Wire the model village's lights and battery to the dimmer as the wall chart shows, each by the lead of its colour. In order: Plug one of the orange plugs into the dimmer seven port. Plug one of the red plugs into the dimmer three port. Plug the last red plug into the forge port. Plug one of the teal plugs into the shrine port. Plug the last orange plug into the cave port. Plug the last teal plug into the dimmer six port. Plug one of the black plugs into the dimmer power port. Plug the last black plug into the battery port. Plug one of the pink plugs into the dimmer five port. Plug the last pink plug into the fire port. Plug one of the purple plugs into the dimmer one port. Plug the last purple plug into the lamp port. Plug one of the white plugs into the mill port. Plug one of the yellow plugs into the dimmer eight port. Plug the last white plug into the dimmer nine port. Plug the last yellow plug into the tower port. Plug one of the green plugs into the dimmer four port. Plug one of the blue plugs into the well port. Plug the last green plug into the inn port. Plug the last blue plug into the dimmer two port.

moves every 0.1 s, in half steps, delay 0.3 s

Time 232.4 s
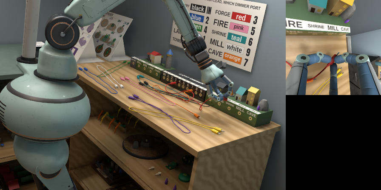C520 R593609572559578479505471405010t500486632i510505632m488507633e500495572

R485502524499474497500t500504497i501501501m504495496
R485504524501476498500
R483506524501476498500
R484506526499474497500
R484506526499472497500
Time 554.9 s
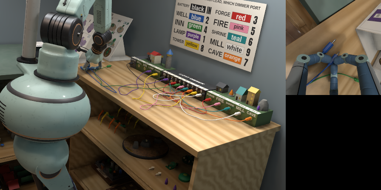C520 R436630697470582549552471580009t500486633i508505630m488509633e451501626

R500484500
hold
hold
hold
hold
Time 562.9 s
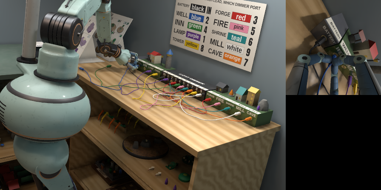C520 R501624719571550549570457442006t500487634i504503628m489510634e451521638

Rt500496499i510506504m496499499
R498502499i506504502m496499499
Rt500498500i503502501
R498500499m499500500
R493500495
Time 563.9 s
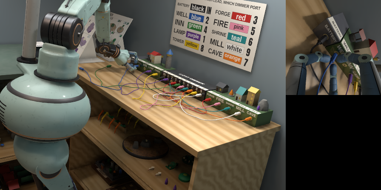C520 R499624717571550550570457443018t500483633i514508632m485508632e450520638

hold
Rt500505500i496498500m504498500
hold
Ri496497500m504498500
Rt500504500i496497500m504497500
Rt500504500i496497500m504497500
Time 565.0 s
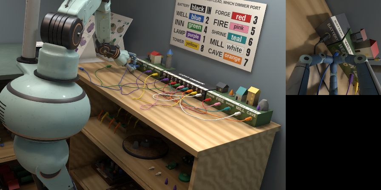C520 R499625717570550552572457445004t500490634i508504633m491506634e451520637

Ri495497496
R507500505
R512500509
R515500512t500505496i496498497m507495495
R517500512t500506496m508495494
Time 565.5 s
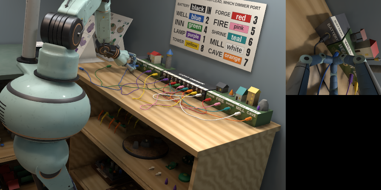C520 R499625717570550552572457445001t500491633i505503631m491506633e451520637

R517500512i495497496m509494494
hold
R512500509i495497497
hold
hold
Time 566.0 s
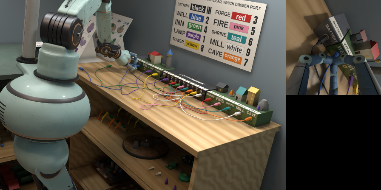C520 R500625718569550551572457445002t500491632i505503630m491506632e452521637

R505500504
R500500500m509495495
R500502500t500502497i499500498m504497496
Rt500494500i507504501m497502499
Rt500488501i513507502m491505500
Rt500488502i513507503m490505501
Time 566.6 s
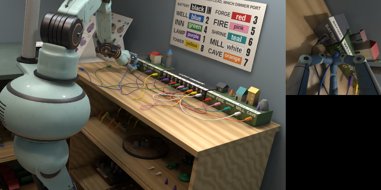C520 R500625718570550552572457445001t500490633i505503631m491506633e452520637

Rt500492500i510506502
Rt500497499
Ri501501500
hold
R496500499
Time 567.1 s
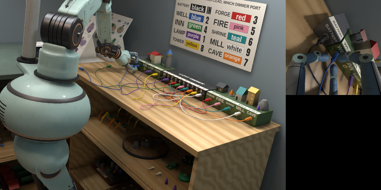C520 R500625718570550552572457445025t500479633i517510633m483510633e452521637

R491498495
R484496490
R483494488
R489494490
R495498496
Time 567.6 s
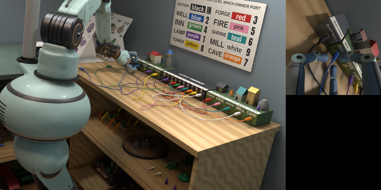C520 R499625717570550552572457445027t500478632i518511633m481511633e451520637

hold
hold
R492490493
R480478484
R462466476500498500500
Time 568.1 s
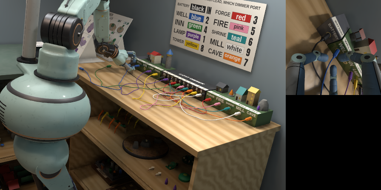C520 R497624715570550552572457445027t500478632i518511633m481511633e450518637

R446458472497496503500
R429460485488492510500
R415468501480488520500
R405482515475484527500
R405496521472480530500
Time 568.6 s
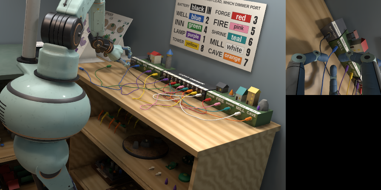C520 R487616710567552553574458447027t500478632i518511633m481511633e446510633

R413508524475480527500
R426516522478484524500
R453530519485488518500
R475540516491492512500
R492536510
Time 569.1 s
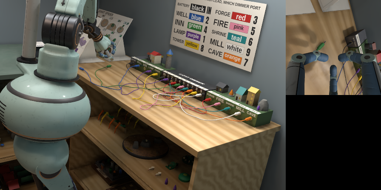C520 R463615714545576547589467469027t500478632i518511633m481511633e438500628

R500528506
R503514503
hold
R500500500
hold
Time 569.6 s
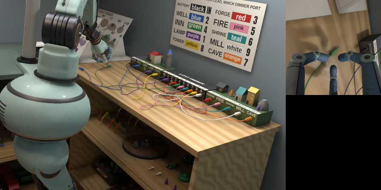C520 R458624717537582544592471475027t500478632i518511633m481511633e437505632

R501502503498498499500
R510508512498494499500
R518516521499490502500
R520524522499490502500
R515530518500494500500
R509528512500496500500
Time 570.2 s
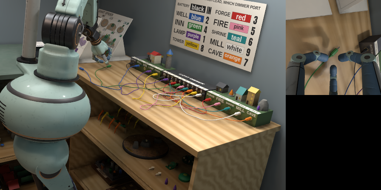C520 R458624718537582545593471477027t500478632i518511633m481511633e438507633

R504522506
hold
R502508501t500500501
hold
hold
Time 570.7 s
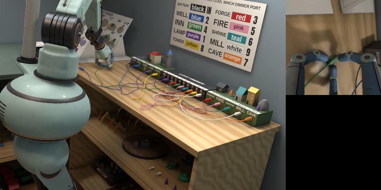C520 R462631722533582546594472482027t500479632i518511633m481511633e441513636

Rt500505501i496497500m504497500
hold
Ri495497500m504497500
Rt500504500i495498500m504497500
Rt500504500i495498500m504497500
Rt500504500i495497500m504497500
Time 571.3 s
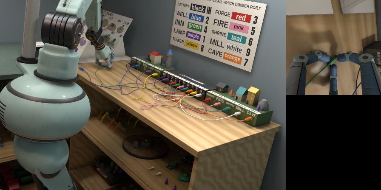C520 R461631722533582546595473482019t500483632i515508633m485509633e441513636

Rt500499500i499499499m501499499
Rt500501498i496498497m503498497
Rt500502497i495498496m504498496
Ri495498497
R500500500m504497497
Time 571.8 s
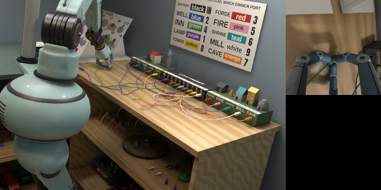C520 R462631722533582546594472482013t500485633i512507633m488507633e441513636

R501494498t500503499i498498500m504496497
R500484500t500503498
R500474500t500503499i501500502m503496498
R500470500t500503498
R500472500i501501501
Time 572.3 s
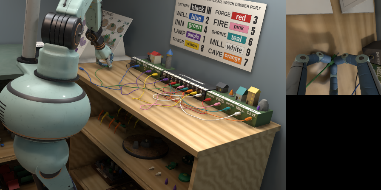C520 R462631722533582546594472482010t500485632i509505630m489508632e441513636

R499482497m502496497
hold
R500498500
hold
hold
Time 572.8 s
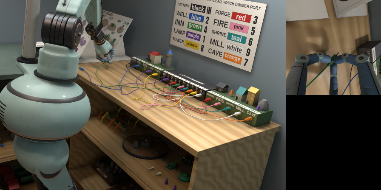C520 R462624722533582546594472482010t500485632i509505631m489508632e441508633

hold
R505488498m503495497
R513474492500502500500
R533458480501506498500
R552450468504510495500
R574460455506518494500
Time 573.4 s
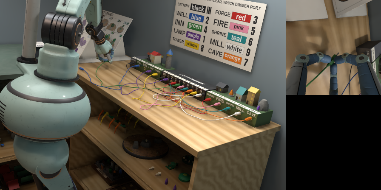C520 R462623722533582546594472482010t500485632i509506631m488508632e441507633

R593478444507526492500
R600500441508530490500
R600516443508528490500
R592530452508526490500t500504497i500499500m503494496
R579540465505522491500i501500501
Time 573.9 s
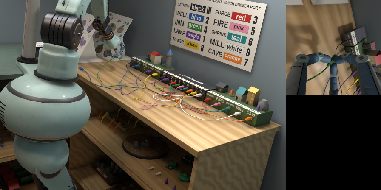C520 R479612712543579544590469469010t500485632i509506631m488507632e447498626

R560544488504512495500i500499500
R540540508t500505497m504494496
R525530513501502498500t500504497
R516520510i500500501m503495497
R506510506t500503498
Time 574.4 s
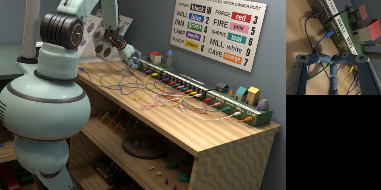C520 R502621702557573539579465449011t500485632i510505632m488507632e456504627

R501504503m503496497
R500500500
hold
hold
R506500506500496500500
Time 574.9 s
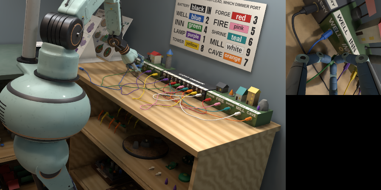C520 R506625704558572538578465448011t500485632i510505632m488507632e459509630

R510498512500494500500
R513498511
R510500508502498501500
R507500505
R505500504501500498500
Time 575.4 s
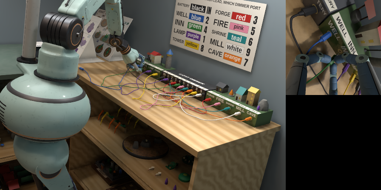C520 R508625706557572540579465450011t500485632i510505632m488507632e460510629

R504498501505500491500
R502500501510502484500
R499498502514502479500i497499497m504496497
R499498502516502480500t500502499i499500498m502498499
R499498502516502480500
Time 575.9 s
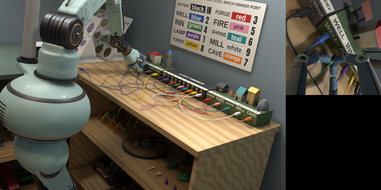C520 R509625707559568542578463450011t500485632i510505633m488507632e460511630

R499498502514502479500
Rm503498498
R502502501504500495500
R502500501i499500500m504498498
Rt500503499i498499500
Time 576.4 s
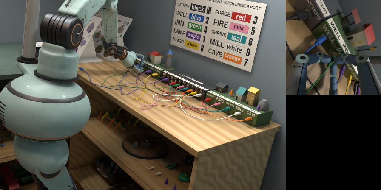C520 R509624707571551549570457443010t500485632i509505631m488507632e458515633

Ri498499499m505497497
Rt500504499i498499499
Rt500505498i497498498m507495496
Rt500506496i495497496m509494494
Rt500507496m509493494
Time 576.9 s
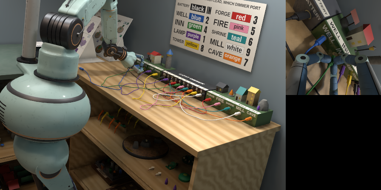C520 R509624707571550549570457443009t500485632i508505631m488508632e457516634

R504502501
R505502504
hold
R507500505
R509502505
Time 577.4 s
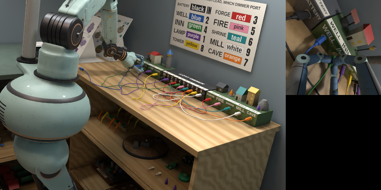C520 R510624707571550549570457443007t500486632i505503628m489508632e458516634

R509502505
hold
hold
R502500501i497498499m509493493
Rt500505497i500500501m506494495
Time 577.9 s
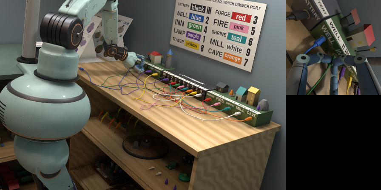C520 R510624708571550549570457443006t500486632i505503628m489508633e458517634

Rt500501499i505503503m501497498
Rt500498500i509505505m497500500
Rt500497500i509505504
R500502500m497500500
Rm498500500
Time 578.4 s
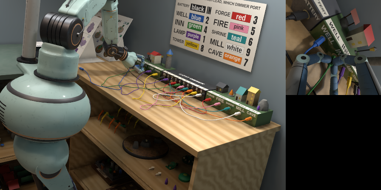C520 R511624708571550549570457443008t500486632i507504629m489508633e458517634

R498500499m499500500
R492500493
R485500488
R484502490500496500500
R489504494500492500500
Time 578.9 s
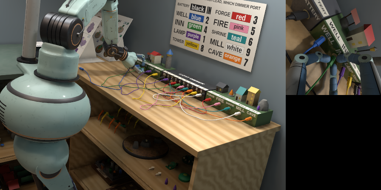C520 R510624707571550549570457443017t500483632i514508632m485508633e458517634

hold
hold
hold
Rt500505500i496498500m504498500
hold
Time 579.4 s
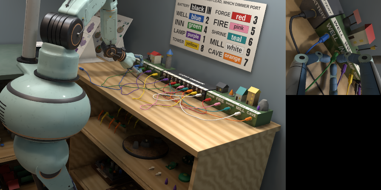C520 R508625706570550552572457445018t500483632i514508632m485508633e458516633

Ri496497500m504498500
Rt500504500i496497500m504497500
Rt500504500i496497500m504497500
Rt500504500i496498500m504497500
R500500500t500499500i495498500m500500499
Ri495498500m500500499
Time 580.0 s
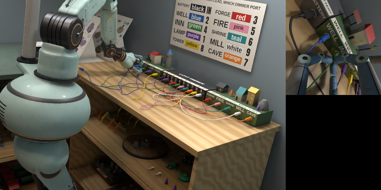C520 R508625706570550552572457445007t500489632i510505633m490506633e458516633

Rt500503498i497499498m504498497
Rt500506497i496498496m507496496
R503502503
R510502508i496497496m508495495
R514500509t500506497
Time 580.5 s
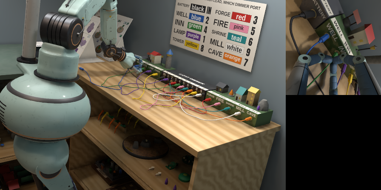C520 R508625706570550552572457445004t500489633i506503633m490506633e457516633

R517500511500500500500i496497497m508494495
R517500512t500507496m509494494
R517498512
R519498513
Rt500506496m508494495
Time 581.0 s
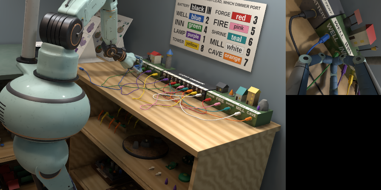C520 R508625706569550552572457446002t500490633i504503631m491506633e458516633

R514502509t500504498i498499499m506496497
hold
hold
R507502505
R502502501i499499499
R502502501t500501499i502501500m502498498
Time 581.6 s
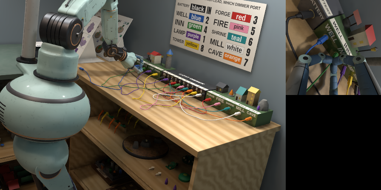C520 R509625707569550552572457446002t500489632i504503630m491506632e458516633

Rt500494500i509505502m495502500
Rt500489500i513507502m491504500
R502500501t500489500i513508502m490505500
Rt500493500i510505501
Rt500498500i504502500
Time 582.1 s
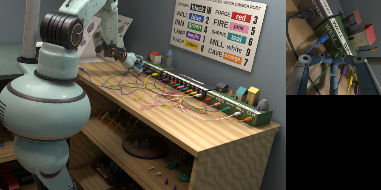C520 R509625707569550552572457445003t500489632i506504630m491506632e458516633

hold
hold
R496500499
R493500495
R487496489
R481492487
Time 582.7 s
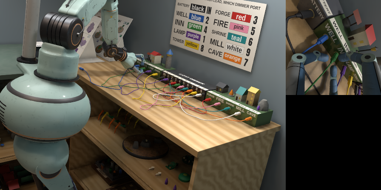C520 R509625707570550552572457445027t500479632i519511632m481511632e458516633

R486494491
hold
hold
hold
R490490492
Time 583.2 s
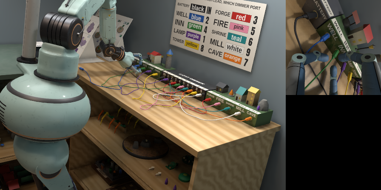C520 R506624704569550552572457445027t500479632i519511632m481511632e457514633

R478480484
R463466474500498500500
R450458467497492501500
R441460470494478500500
R435468474489464500500
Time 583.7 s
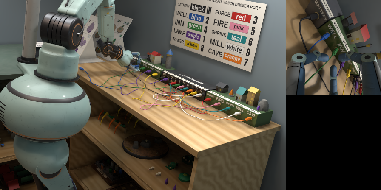C520 R503621702569550552572457445027t500479632i519511632m481511632e455511632

R430476481485450501500
R427482484482442502500
R427488484482438502500
R427492484482438502500
R429496485480438503500
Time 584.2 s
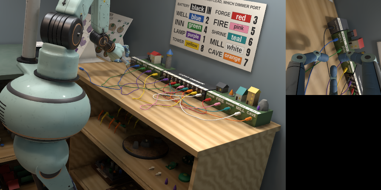C520 R485612695551555566585453474027t500479632i519511632m481511632e451497623

R432498488482440504500
R438500488484444503500
R442504490485448501500
R448506492487454502500
R452506491486456503500
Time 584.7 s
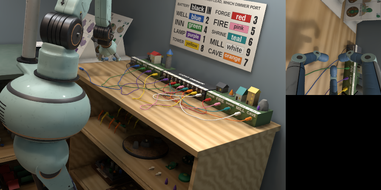C520 R464610692510567573584455530027t500479632i519511632m481511632e453487614

R454508492487458502500
R456510492487460502500
R456510492489462502500
R458512493489462502500
R455514494489462502500
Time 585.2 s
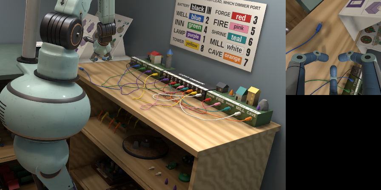C520 R451612689484575564567460563027t500479632i519511632m481511632e454486611

R457518495489464500500
R465530498491470501500
R471540502494480500500
R481536506497490501500
R492526505
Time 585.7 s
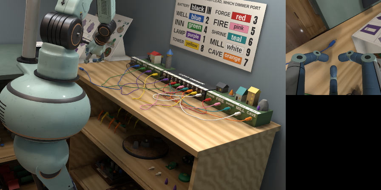C520 R437616687463581545538469587027t500479632i519511632m481511632e454488615

R499514502
R500506500
hold
R500500500
R499500502
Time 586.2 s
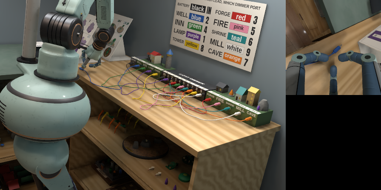C520 R434623687459582541533471590027t500479632i519511632m481511632e454495621

R492504510
R482508519498498499500
R475512527
R472516530501498498500
R479522522
R490524511
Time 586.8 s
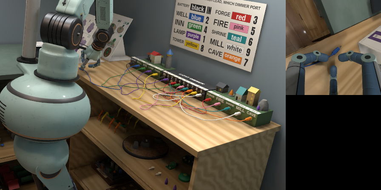C520 R432624689459582540532472590027t500479632i519511632m481511632e452496623

R496522505
R497516503
R497510501
hold
hold
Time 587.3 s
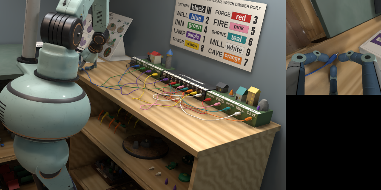C520 R427630694459582540531471591027t500479632i519511632m481511632e450502627

Rt500498502m500499501
Rt500505502i496498501m503497501
Rt500505501i496498500
Ri496498500m504497500
Rt500504500i495497500m504497500
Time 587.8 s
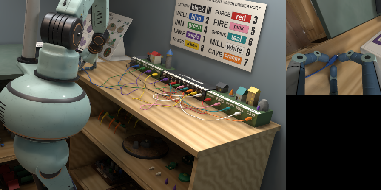C520 R427631694459582539531472591027t500480631i519511632m481512632e450502628

Rt500503500m504497500
R501504503t500503500i496498500m504497500
Rt500499500i495497500m500499500
Rt500501499i497498498m502498498
Rt500503497i495497496m504497496
